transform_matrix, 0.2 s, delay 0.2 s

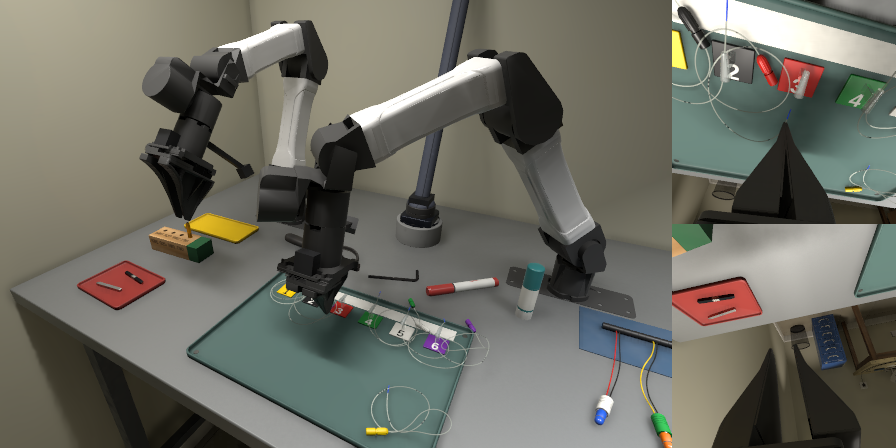R 360 -309 139, 62 -1 -78, 3 100 1, 19. L 346 -31 33, 24 -1 -97, -2 100 -2, 0. Camera 751 217 422, -77 -44 -46, -49 87 -1
right matrix: -0.783 0.028 0.622 0.360 0.027 1.000 -0.012 -0.309 -0.622 0.007 -0.783 0.139; gripper: 0.019
left matrix: -0.969 -0.022 0.245 0.346 -0.026 1.000 -0.011 -0.031 -0.244 -0.017 -0.970 0.033; gripper: 0.000

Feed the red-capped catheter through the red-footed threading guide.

right matrix: -0.783 0.030 0.621 0.360 0.028 1.000 -0.013 -0.308 -0.622 0.007 -0.783 0.139
left matrix: -0.970 -0.008 0.243 0.338 -0.011 1.000 -0.013 -0.031 -0.243 -0.015 -0.970 0.035
